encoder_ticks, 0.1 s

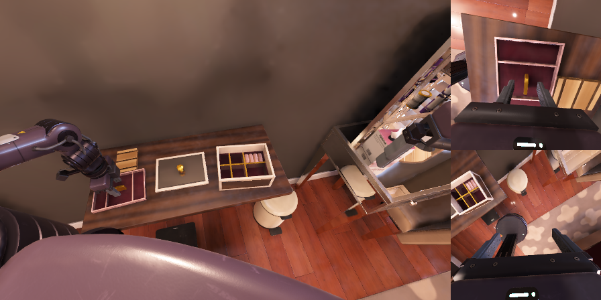R joints -12 133 40 122 -79 44 146, 402 -236 1248, 3 -2 -100, 2 -100 2, 110. L joints 94 102 -120 110 -66 -11 39, 301 501 897, 0 0 -100, 84 55 0, 47. Torso joints 820. Base. Head 17 53. Camera 147 46 1522, 56 16 -81, 29 -96 1
1908,3562,2498,3439,1148,2545,3711,110,3122,3213,685,3302,1302,1927,2493,47,820,0,0,2048,2243,2653

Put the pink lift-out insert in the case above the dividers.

1909,3562,2498,3440,1148,2546,3711,110,3109,3202,671,3292,1332,1926,2490,47,820,0,0,2048,2243,2653
